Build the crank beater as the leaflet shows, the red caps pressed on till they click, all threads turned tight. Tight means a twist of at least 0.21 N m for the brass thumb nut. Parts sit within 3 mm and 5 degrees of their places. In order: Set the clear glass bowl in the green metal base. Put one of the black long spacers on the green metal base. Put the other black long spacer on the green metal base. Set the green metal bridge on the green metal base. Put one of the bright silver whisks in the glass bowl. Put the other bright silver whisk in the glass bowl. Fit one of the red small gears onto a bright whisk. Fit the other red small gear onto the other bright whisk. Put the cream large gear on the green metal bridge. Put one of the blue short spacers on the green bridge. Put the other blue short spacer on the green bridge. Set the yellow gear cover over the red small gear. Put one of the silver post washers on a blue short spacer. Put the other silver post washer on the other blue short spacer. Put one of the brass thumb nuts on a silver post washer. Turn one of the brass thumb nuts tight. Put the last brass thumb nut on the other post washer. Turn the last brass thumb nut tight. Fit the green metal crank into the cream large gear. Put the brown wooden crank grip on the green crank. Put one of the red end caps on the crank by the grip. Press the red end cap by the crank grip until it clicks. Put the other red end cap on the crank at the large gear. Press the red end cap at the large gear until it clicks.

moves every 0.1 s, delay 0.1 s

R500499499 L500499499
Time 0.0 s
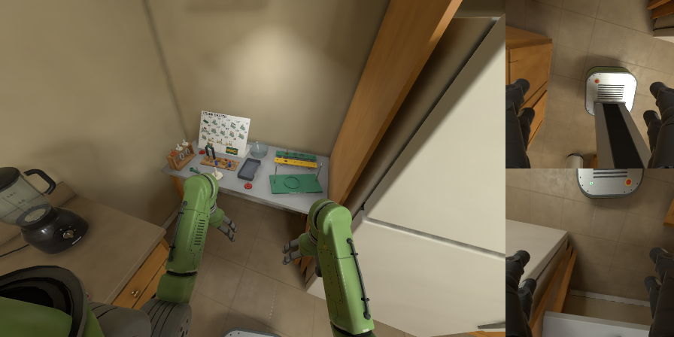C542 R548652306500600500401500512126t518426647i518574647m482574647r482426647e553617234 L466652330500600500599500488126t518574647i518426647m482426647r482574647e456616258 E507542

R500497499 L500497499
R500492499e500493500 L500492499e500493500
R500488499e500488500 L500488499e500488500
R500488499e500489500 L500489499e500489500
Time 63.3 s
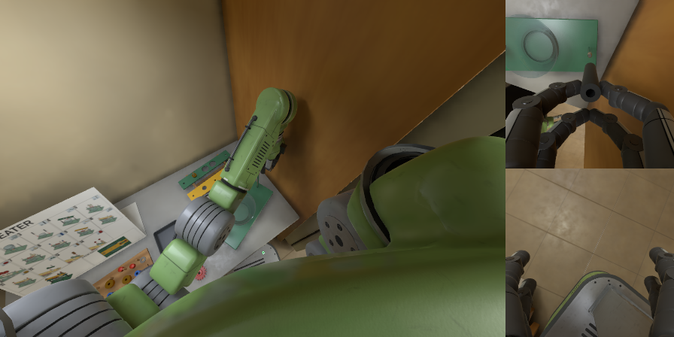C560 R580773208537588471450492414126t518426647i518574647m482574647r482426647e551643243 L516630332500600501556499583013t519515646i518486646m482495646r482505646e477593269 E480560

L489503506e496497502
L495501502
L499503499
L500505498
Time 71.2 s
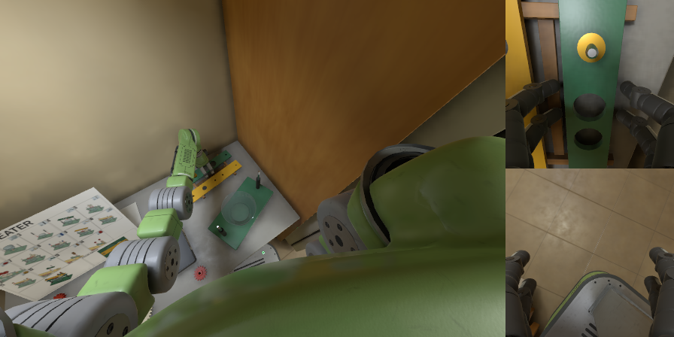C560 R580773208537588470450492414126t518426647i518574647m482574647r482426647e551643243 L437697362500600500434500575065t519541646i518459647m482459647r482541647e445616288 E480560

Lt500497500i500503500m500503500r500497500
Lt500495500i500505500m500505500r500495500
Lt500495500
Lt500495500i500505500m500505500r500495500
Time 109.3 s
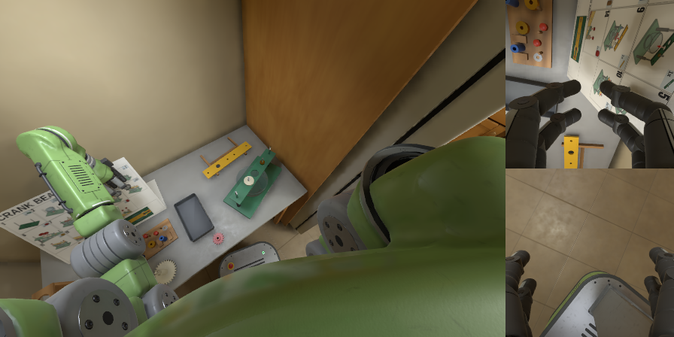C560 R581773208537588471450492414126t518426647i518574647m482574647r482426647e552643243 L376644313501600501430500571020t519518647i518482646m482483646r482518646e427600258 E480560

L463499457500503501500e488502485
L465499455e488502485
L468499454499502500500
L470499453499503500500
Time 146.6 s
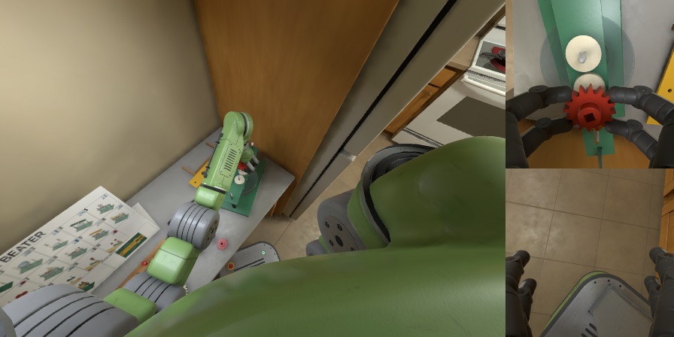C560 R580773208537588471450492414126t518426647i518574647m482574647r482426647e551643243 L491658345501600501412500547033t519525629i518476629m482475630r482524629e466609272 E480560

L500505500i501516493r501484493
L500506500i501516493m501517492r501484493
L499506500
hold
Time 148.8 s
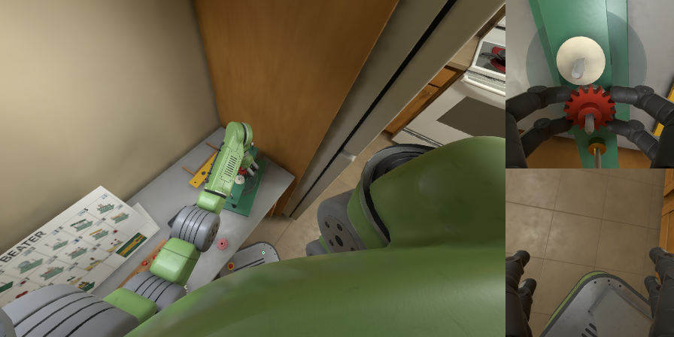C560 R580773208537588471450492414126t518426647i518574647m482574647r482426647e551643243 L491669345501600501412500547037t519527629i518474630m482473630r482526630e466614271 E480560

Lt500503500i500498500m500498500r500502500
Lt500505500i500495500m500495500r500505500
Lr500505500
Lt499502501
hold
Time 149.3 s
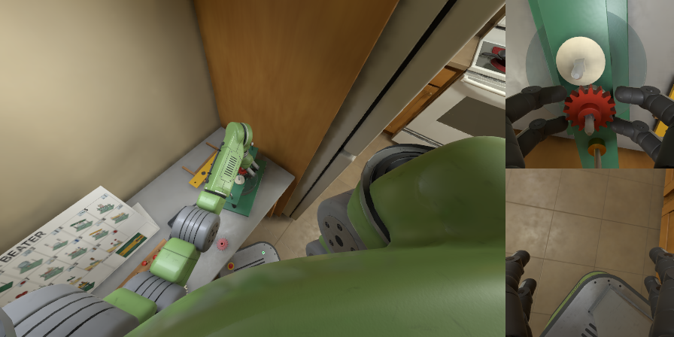C560 R580773208537588471450492414126t518426647i518574647m482574647r482426647e551643243 L491669344501600501412500547046t519532630i518469630m482469630r482531630e466614271 E480560

L500491499
L499476499
L498461496500498500500
L497452489499495500500
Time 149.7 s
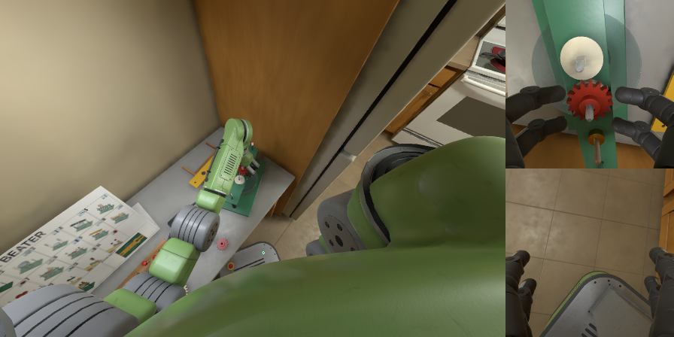C560 R580773208537588471450492414126t518426647i518574647m482574647r482426647e551643243 L491663344501600501412500547047t518532631i518469630m482468630r482532630e466612271 E480560

L494453480499490500500
L491461469499484500500
L488476458499478500500
L485490449499473500500
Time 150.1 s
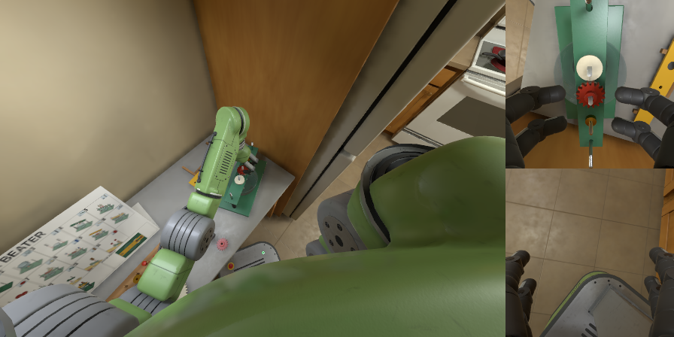C560 R580773208537588471450492414126t518426647i518574647m482574647r482426647e551643243 L488646335501600502405500532047t518532631i518469630m482468630r482532630e464606266 E480560

L484503445499471500500
L484511444499471500500
L484516445498471501500
L484518445498471501500
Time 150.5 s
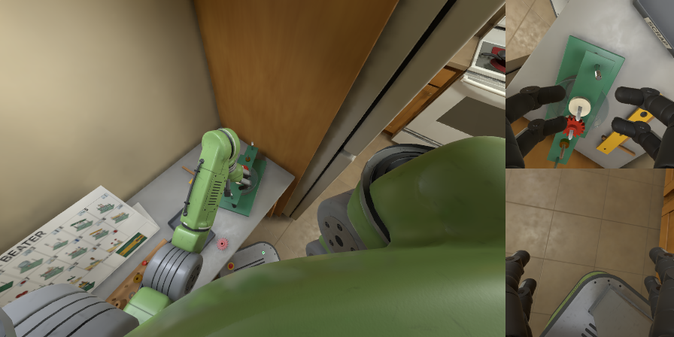C560 R580773208537588471450492414126t518426647i518574647m482574647r482426647e551643243 L482647314501600502400501493047t518532631i518469630m482468630r482532630e458611248 E480560

L484520446498471500500e482515449
L484520446498472500500e481512449
L485524448498472500500e481513450
L486529451498474500500
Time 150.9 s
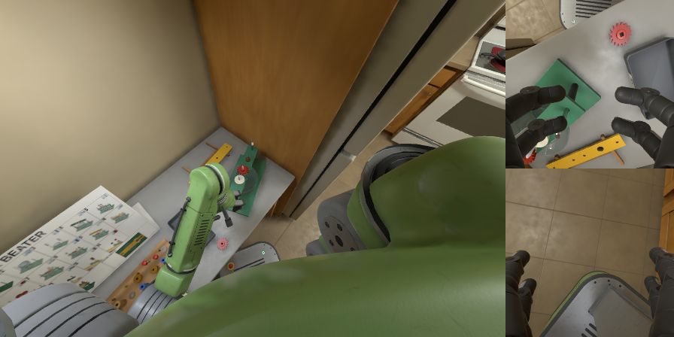C560 R580773208537588471450492414126t518426647i518574647m482574647r482426647e551643243 L476654292500600501411501454047t518532631i518469630m482468630r482532630e451617227 E480560

L487537456498477500500
L489544463499480500500
L492550472499485500500
L495553481499490500500
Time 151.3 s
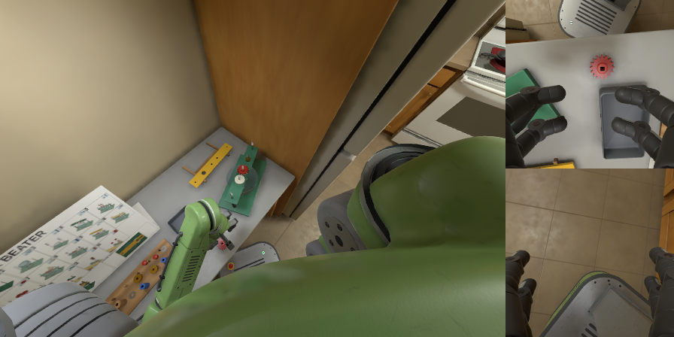C560 R580773208537588471450492414126t518426647i518574647m482574647r482426647e551643244 L471670276501600501430501429047t518532631i518469630m482468630r482532630e443627209 E480560

L497552488499494500500
L498546494
L499533498500499500500
L500516500500499500500
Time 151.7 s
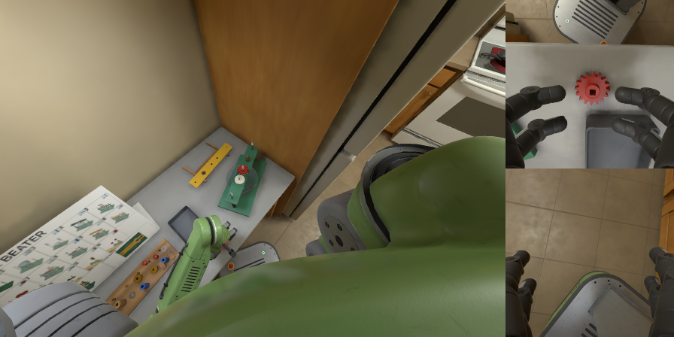C560 R580773208537588471450492414126t518426647i518574647m482574647r482426647e551643243 L470690271500600500435500424047t518532631i518469630m482468630r482532630e440633201 E480560

hold
hold
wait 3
L500499501
hold
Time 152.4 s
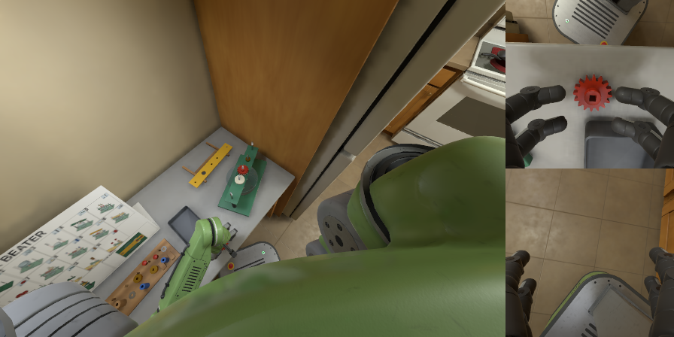C560 R580773208537588471450492414126t518426647i518574647m482574647r482426647e551643243 L470692271500600500436500424047t518532631i518469630m482468630r482532630e440634201 E480560

hold
hold
L497507500500503500500
L495515499500505501500
L496521499500504500500
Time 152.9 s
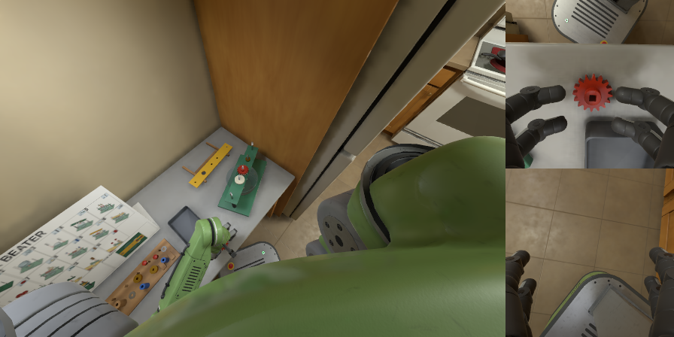C560 R580773208537588471450492414126t518426647i518574647m482574647r482426647e551643243 L470694271500600500434500425047t518532631i518469630m482468630r482532630e440634201 E480560

L498522500
L500518501
L500513500
hold
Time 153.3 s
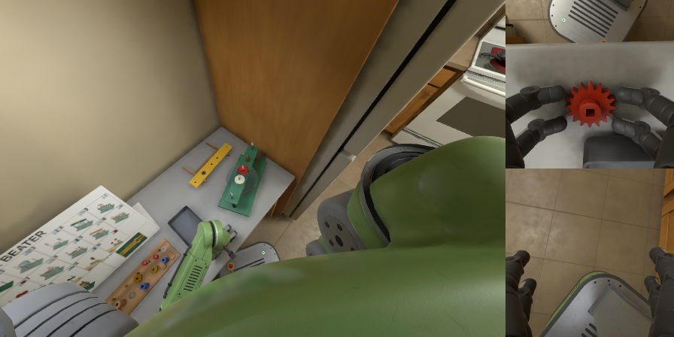C560 R580773208537588471450492414126t518426647i518574647m482574647r482426647e551643243 L469702271500600500432500427047t518532631i518469630m482468630r482532630e440635200 E480560

L500502500
Li500500501m500500501r500500501
Lt500498500i500502501m500502501r500497501
Lt500496500i500504501m500505501r500495501
Li500505500
Lt500495500i500505500m500505500r500495500
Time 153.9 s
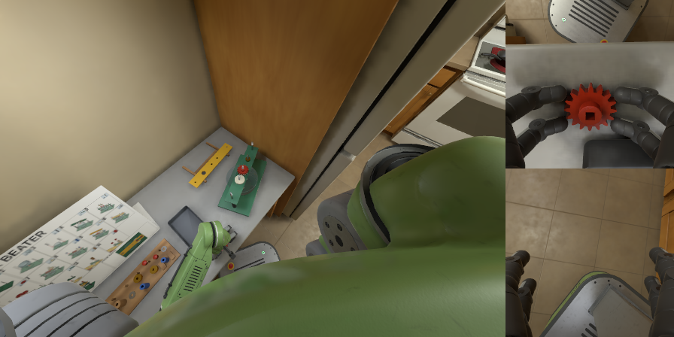C560 R580773208537588471450492414126t518426647i518574647m482574647r482426647e551643244 L469702271500600500432500427043t518530630i518470630m482470630r482530630e440635200 E480560

Lt500496500i500505500m500505500r500495500
Li500505500m500505500r500495500
Lt500500499i500504499m500503499r500497499
Lt500495498i500511496m500510496r500490496
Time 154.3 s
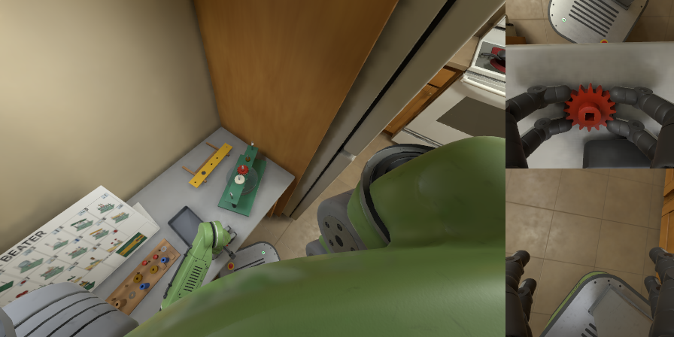C560 R580773208537588471450492414126t518426647i518574647m482574647r482426647e551643244 L469702271500600500432500427035t518526631i518475631m482474631r482526630e440635200 E480560

Lt500490495i500517492m500517492r500483492
Lt500489495i500517492m500518492r500482492
L500499501
L500490501
L500480501
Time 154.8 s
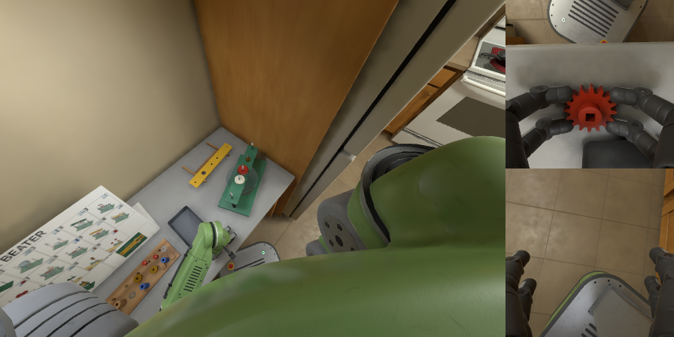C560 R580773208537588471450492414126t518426647i518574647m482574647r482426647e551643244 L469702271500600500432500427033t518525630i518477629m482476629r482524629e440635200 E480560

L500470503500502500500
L499465506500504501500
L498461516500510501500
L498461524500515500500
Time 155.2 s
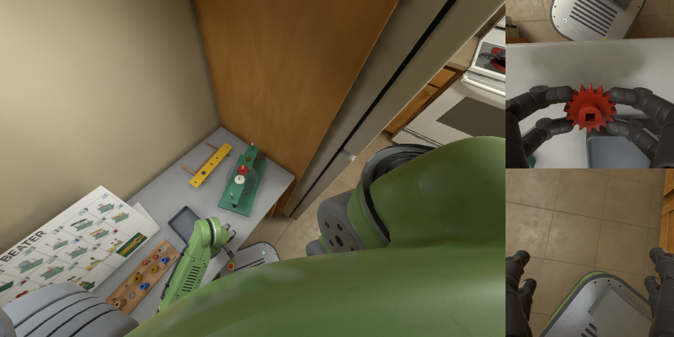C560 R580773208537588471450492414126t518426647i518574647m482574647r482426647e551643244 L469692272500600501430500429033t518525630i518477629m482476629r482524629e440634201 E480560

L498467529500518500500
L497477526499517500500
L498488517499511500500
hold
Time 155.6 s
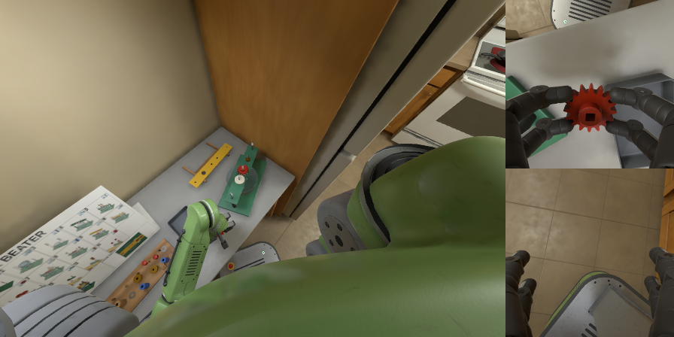C560 R580773208537588471450492414126t518426647i518574647m482574647r482426647e551643243 L468678282500600500416500446033t518525630i518477629m482476629r482524629e446632210 E480560

hold
hold
hold
hold
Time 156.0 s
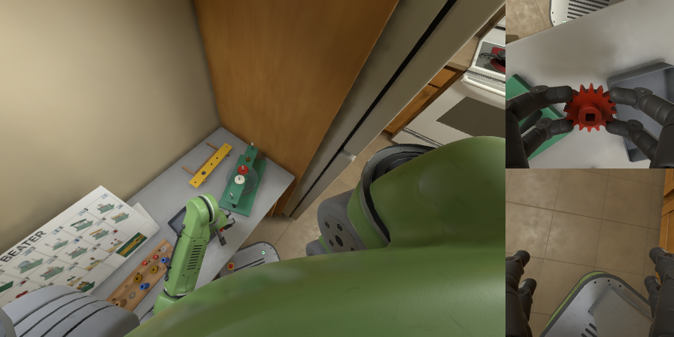C560 R580773208537588471450492414126t518426647i518574647m482574647r482426647e551643243 L468677284500600500414500449033t518525630i518477629m482476629r482524629e447632212 E480560

L500501500
hold
hold
hold
L498489490500503500500
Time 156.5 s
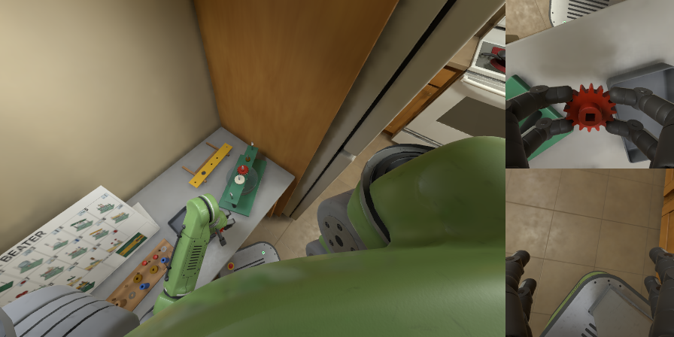C560 R580773208537588471450492414126t518426647i518574647m482574647r482426647e551643243 L468678284500600500414500449033t518525630i518477629m482476629r482524629e447632212 E480560

L496478480500506500500
L495475474500508500500
L496479476500509500500
L502482493500509501500
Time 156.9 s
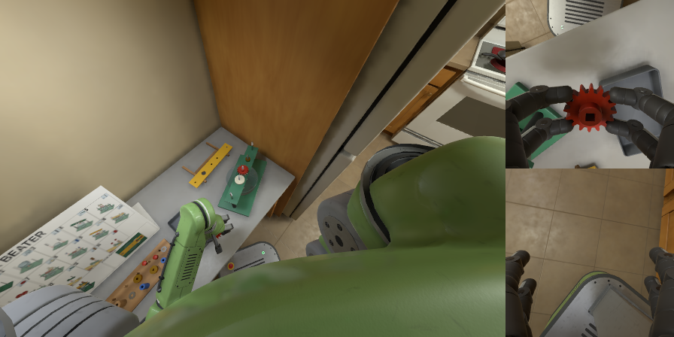C560 R580773208537588471450492414126t518426647i518574647m482574647r482426647e551643243 L467671277500600500411500455033t518525630i518477629m482476629r482524629e445628206 E480560

L508483515499509501500
L513481535499511500500
L516478546499514500500
L518476551500516500500
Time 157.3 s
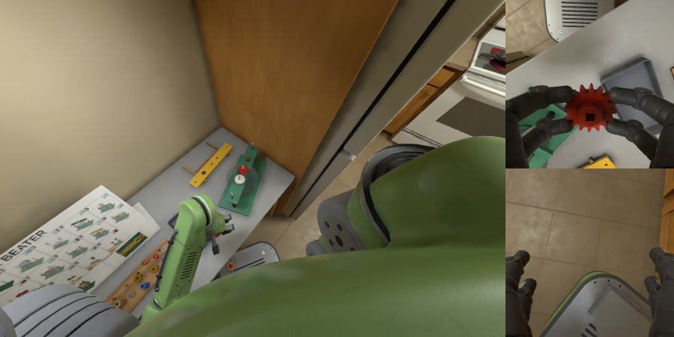C560 R581773209537588471450492414126t518426647i518574647m482574647r482426647e551643244 L469663281500600500405500468033t518525630i518477629m482476629r482524629e446624212 E480560

L518475551500516500500e517478550
L517475550501516499500e517476549
L517475550501516499500
L517475550501516500500
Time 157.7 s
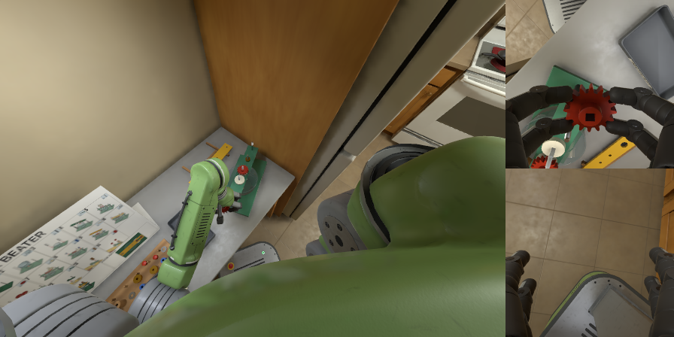C560 R580773208537588471450492414126t518426647i518574647m482574647r482426647e551643243 L476654300499600499401499490033t518525630i518477629m482476629r482524629e453616232 E480560

L517477551501516500500
L518482552501516499500
L518490552501516499500
L515503545501514500500
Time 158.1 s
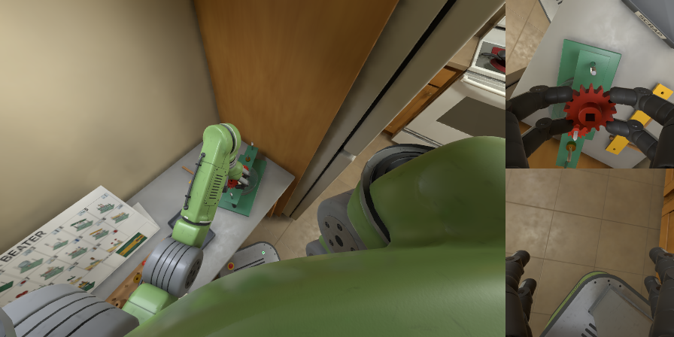C560 R580773208537588471450492414126t518426647i518574647m482574647r482426647e551643243 L483645321499600499401500513033t518525630i518477629m482476629r482524629e460607253 E480560

L512517535501511500500e510504529
L507529521501507499500
L504532511502504499500
L501522504
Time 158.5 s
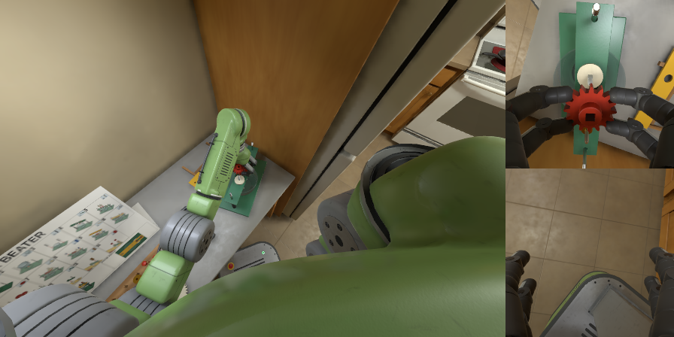C560 R580773208537588470450492414126t518426647i518574647m482574647r482426647e551643243 L488650335499600498404500529033t518525630i518477629m482476629r482524629e464606266 E480560

L500509500
hold
hold
L497506492
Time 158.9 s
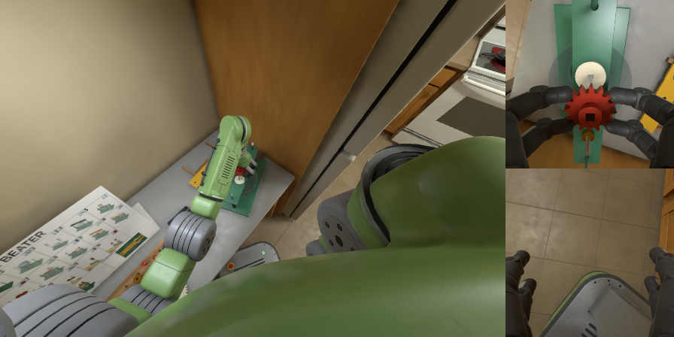C560 R580773208537588471450492414126t518426647i518574647m482574647r482426647e551643243 L489656337499600500405500530033t518525630i518477629m482476629r482524629e465610266 E480560

L495510487
L496509488
hold
L499503498
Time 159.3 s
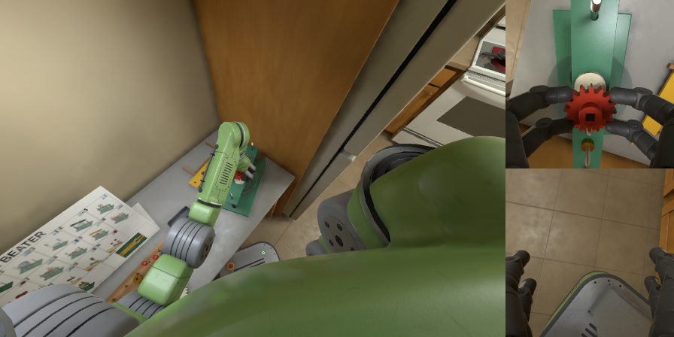C560 R580773208537588471450492414126t518426647i518574647m482574647r482426647e551643243 L488658333500600500405500530033t518525630i518477629m482476629r482524629e463613262 E480560

L499505500
L499507500
L500506500
hold
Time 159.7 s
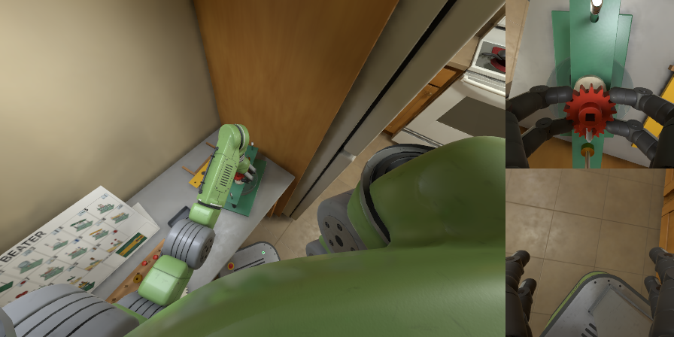C560 R580773208537588471450492414126t518426647i518574647m482574647r482426647e551643243 L488660333500600500405500530033t518525630i518477629m482476629r482524629e463614262 E480560

hold
L499500499
hold
hold
hold
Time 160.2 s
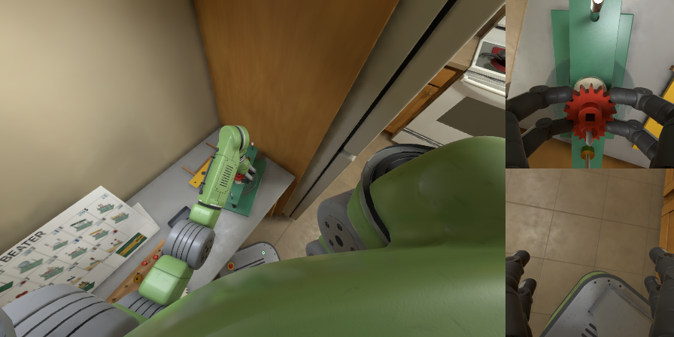C560 R580773208537588471450492414126t518426647i518574647m482574647r482426647e551643243 L488662333500600500405500530033t518525630i518477629m482476629r482524629e463614262 E480560

L499505500
L499510500
L499513499
L499512499
L499511500501500499500
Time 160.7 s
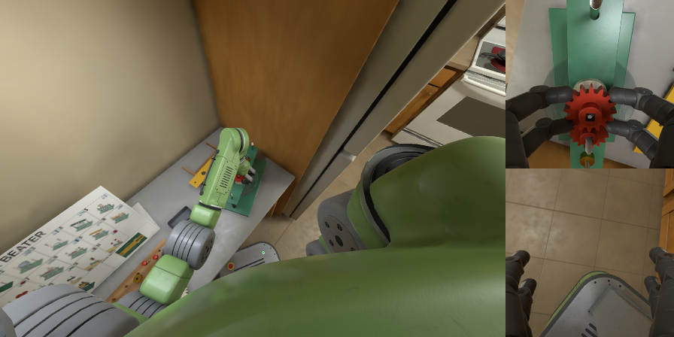C560 R580773208537588471450492414126t518426647i518574647m482574647r482426647e551643243 L488665333499600500405500530033t518525630i518477629m482476629r482524629e463616262 E480560

L499510500
L499507499
hold
hold
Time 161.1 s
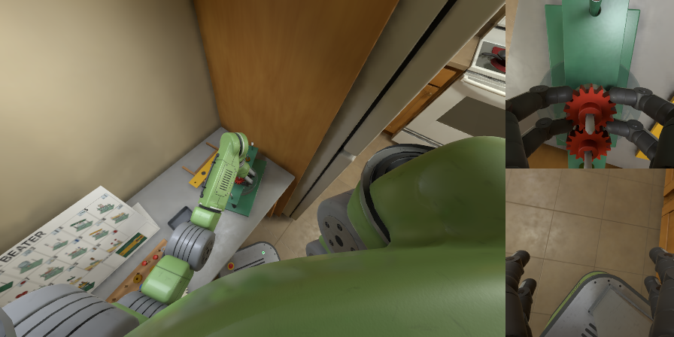C560 R580773208537588471450492414126t518426647i518574647m482574647r482426647e551643243 L488669333500600500405500530033t518525630i518477629m482476629r482524629e463618261 E480560

Lt500492497i500512495m500513495r500487495
Lt500497499i500505499m500505499r500495499
Lt500501500i500500501m500500501r500500501
Lt500501500i500499500m500499500r500501500
Lt500502500i500499500m500499500r500501500
Lt500502500i500498500m500498500r500502500
Lt500505501i500495500m500495500r500504500
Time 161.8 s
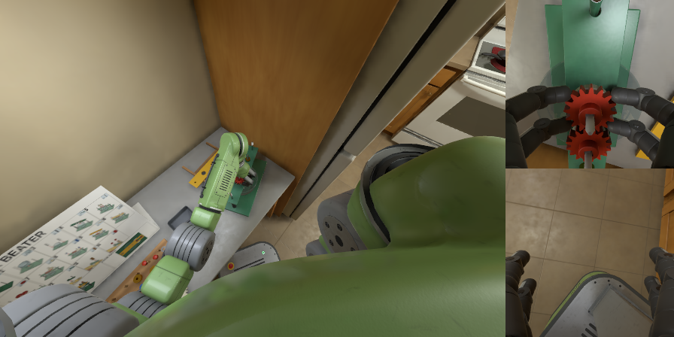C560 R580773208537588471450492414126t518426647i518574647m482574647r482426647e551643243 L488669333500600501405500530037t518528630i518474630m482474630r482527630e463618261 E480560

L500500500i500493500m500495500r500505500
Lt500502500i500495500
Lr500502500
L499497499
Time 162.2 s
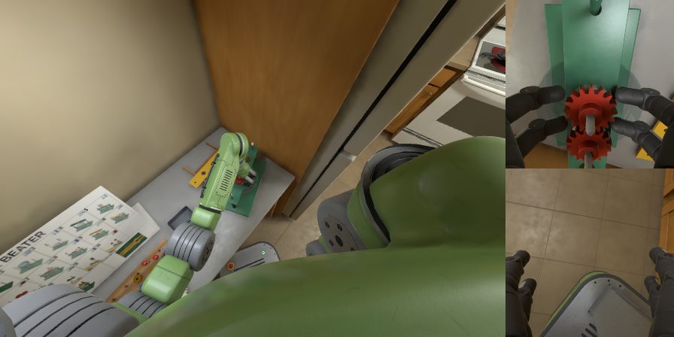C560 R580773208537588471450492414126t518426647i518574647m482574647r482426647e551643243 L488669333500600500405500530047t518532630i518468630m482469630r482531630e463618261 E480560

L498486496
L497474492t500500501i500500501
L494465481
L490462472
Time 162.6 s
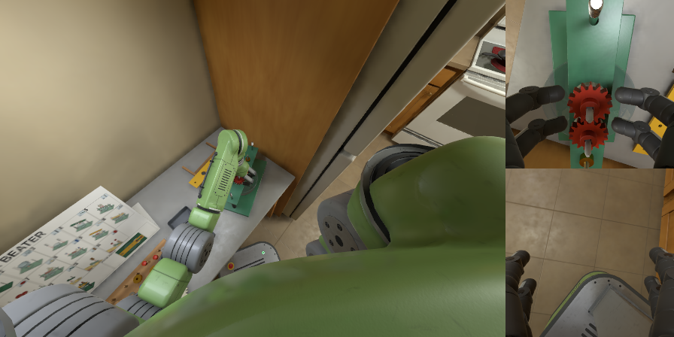C560 R580773208537588471450492414126t518426647i518574647m482574647r482426647e551643243 L487662331500600501405500530048t518532630i518468630m482469630r482532630e462617260 E480560

L489468468
L490477471
L494489481
L497496493
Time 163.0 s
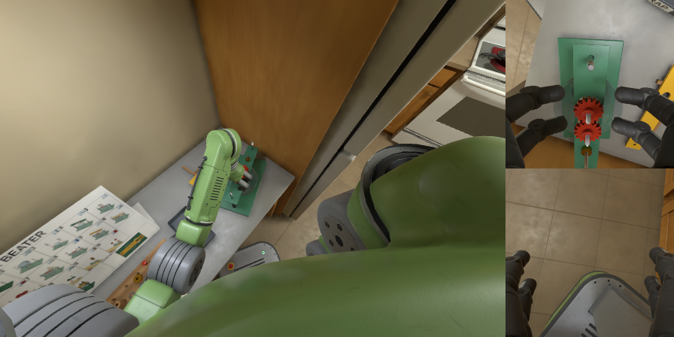C560 R580773208537588471450492414126t518426647i518574647m482574647r482426647e551643243 L483651320501600502405500530047t518532631i518468631m482469630r482532630e459612251 E480560

hold
hold
hold
hold
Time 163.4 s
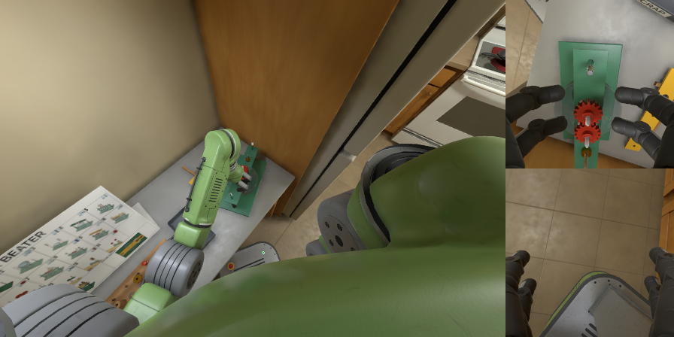C560 R580773208537588471450492414126t518426647i518574647m482574647r482426647e551643243 L483650319500600501405500530047t518532631i518468631m482469630r482532630e459611249 E480560

hold
L499500498
hold
hold
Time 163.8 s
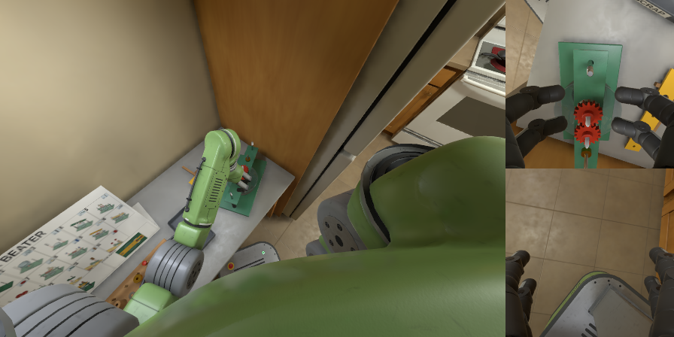C560 R580773208537588471450492414126t518426647i518574647m482574647r482426647e551643243 L483650319500600501405500530047t518532631i518468631m482469630r482532630e459611250 E480560

hold
B500496500
B499487500
B499473500
B498461499
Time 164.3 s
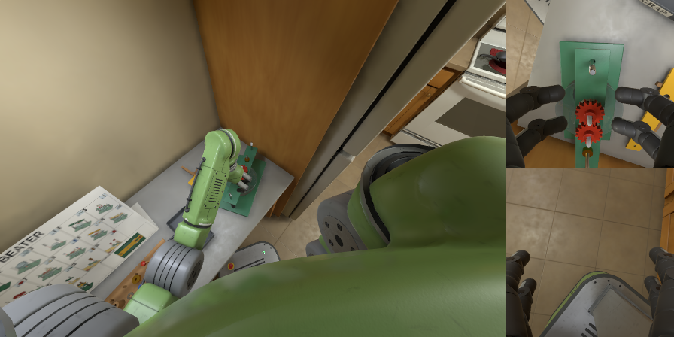C560 R582772208538588471450492414126t518426647i518574647m482574647r482426647e552643243 L484650319501600501405501530047t518532631i518468631m482469630r482532630e460611250 E480560

B498451499
B497447499
B497447499
B498452499
